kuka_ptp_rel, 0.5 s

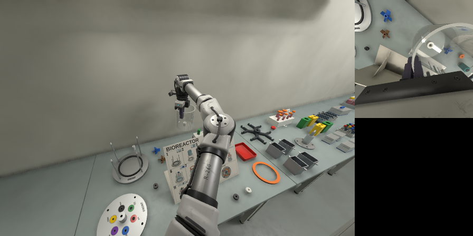R joints 52 104 -91 54 -78 98 -44, 838 -273 281, -2 0 -100, 72 -70 -1, 3. Torso joints 684. Base. Camera 254 -31 694, 78 -28 -56, -34 -94 0

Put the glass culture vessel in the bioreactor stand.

PTP_REL {A1 1.98, A2 4.36, A3 5.07, A4 17.67, A5 4.97, A6 1.85, A7 9.37}
GRIP(0.0)
